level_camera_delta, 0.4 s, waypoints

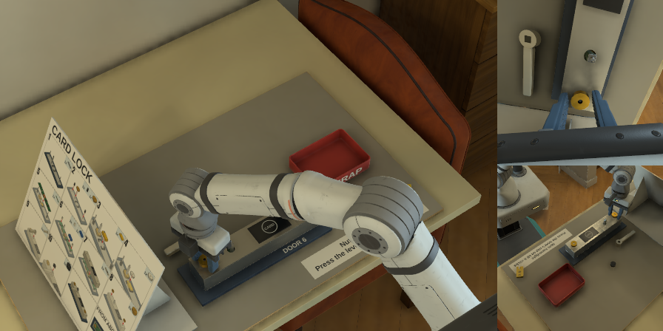R -131 1389 852, 1 100 0, 77 -1 -63, 33. Camera 2261, -3 79 62, 100 3 0

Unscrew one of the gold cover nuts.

R500500501501608500481
